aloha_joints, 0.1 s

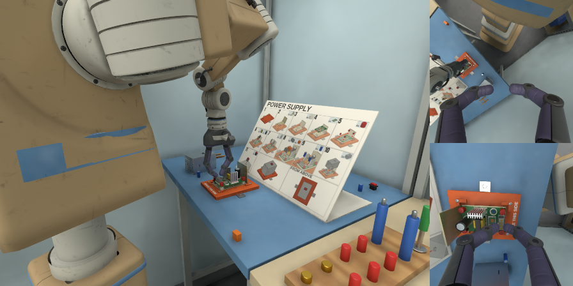R joints 103 -9 -121 76 -61 19 19, 400 -43 62, 0 0 -100, -93 37 0, 6, tips 0 -12 146, 0 11 147. L joints 149 17 -94 109 -84 56 124, 264 140 379, 0 0 -100, -51 86 0, 25, tips 0 21 130, 0 -20 130. Torso joints 539. Base. Camera -116 -484 350, 72 64 -27, 65 -76 -3
[2.594, 0.302, -1.644, 1.905, -1.458, 0.984, 2.156, 0.20, 0.000, 0.021, 0.130, 0.000, -0.020, 0.130, 1.793, -0.153, -2.103, 1.329, -1.062, 0.323, 0.324, 0.05, 0.000, -0.012, 0.146, 0.000, 0.011, 0.147, 0.539, 0.000, 0.000, 0.000]

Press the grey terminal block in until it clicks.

[2.594, 0.302, -1.644, 1.904, -1.459, 0.984, 2.156, 0.19, 0.000, 0.022, 0.130, 0.000, -0.021, 0.131, 1.791, -0.153, -2.104, 1.329, -1.061, 0.322, 0.323, 0.00, 0.000, -0.008, 0.146, 0.000, 0.006, 0.147, 0.539, 0.000, 0.000, 0.000]
